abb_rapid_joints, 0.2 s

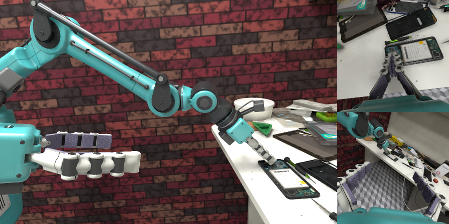R joints 22 19 160 68 52 95, 550 -188 198, 84 45 -29, 50 -85 14, 116. L joints -11 65 123 -11 48 16, 888 50 28, 68 1 -73, 2 -100 0, 0. Torso joints 59. Camera 624 -467 332, -1 96 -28, 100 -1 -7
T_ROB_R: MoveAbsJ [22.3,18.5,159.7,68.5,52.2,95.2], vmax, fine, tool0;
T_ROB_R: g_MoveTo 116.0;
T_ROB_L: MoveAbsJ [-10.8,64.8,123.3,-10.8,47.9,15.9], vmax, fine, tool0;
T_ROB_L: g_MoveTo 0.0;
Set_torso [59.0];

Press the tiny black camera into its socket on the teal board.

T_ROB_R: MoveAbsJ [22.2,18.6,159.6,68.4,52.2,95.3], vmax, fine, tool0;
T_ROB_L: MoveAbsJ [-10.9,65.2,123.4,-10.8,48.0,15.9], vmax, fine, tool0;
